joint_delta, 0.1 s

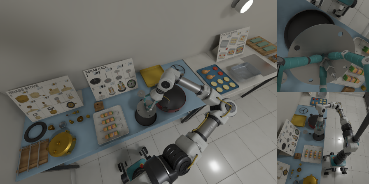R joints 143 83 -118 117 -64 90 137, 402 -274 176, 6 32 -95, 17 93 32, 16, tips 0 -8 197, 15 10 199, -14 9 199. Torso joints 260. Base. Camera 139 -45 930, 46 -27 -85, -50 -86 0

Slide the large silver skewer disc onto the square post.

R467519488519468466489485t499505499i471492488m530493488 B500500500
